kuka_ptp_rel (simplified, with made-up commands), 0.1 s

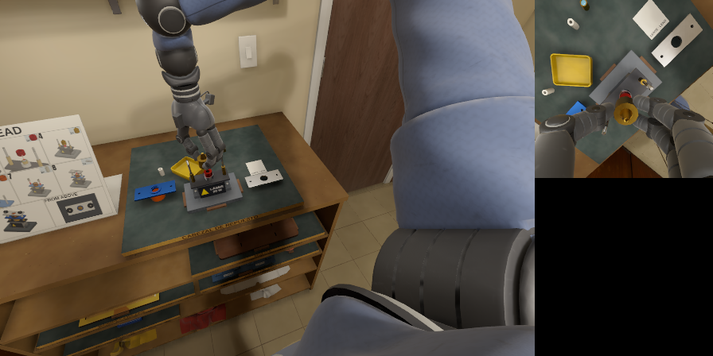R joints 129 38 -121 122 -70 22 -35, 641 -193 170, 0 0 -100, -91 -42 0, 24, tips 0 -24 176, 15 22 178, -15 24 178. Torso joints 629. Base. Camera 124 -53 588, 58 -41 -70, -57 -82 0

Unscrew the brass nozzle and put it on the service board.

PTP_REL {A1 0.07, A2 -1.28, A3 1.51, A4 0.04, A5 -0.19, A6 0.92, A7 6.60}
GRIP(9.8)
SET_base({forward 0.0, left 0.0, turn_left 0.05})
